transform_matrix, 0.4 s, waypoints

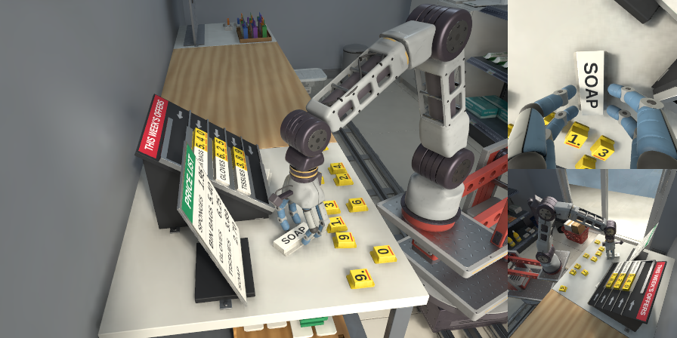R 833 32 25, 1 0 -100, 19 -98 0, 46, tips 18 -31 146, 18 31 147, -18 30 146, -18 -31 147. Base. Camera 1222 575 629, -38 -75 -55, -88 47 -4
matrix: 0.981 0.193 0.008 0.833 0.193 -0.981 0.003 0.032 0.008 -0.002 -1.000 0.025; gripper: 0.046; thumb: 0.018 -0.031 0.146; index: 0.018 0.031 0.147; middle: -0.018 0.030 0.146; ring: -0.018 -0.031 0.147
base: 0.000 0.000 0.000

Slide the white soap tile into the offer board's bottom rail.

matrix: 0.981 0.193 0.008 0.833 0.193 -0.981 0.003 0.033 0.009 -0.001 -1.000 0.021; gripper: 0.017; thumb: 0.018 -0.014 0.143; index: 0.018 0.009 0.142; middle: -0.018 0.009 0.141; ring: -0.018 -0.008 0.141
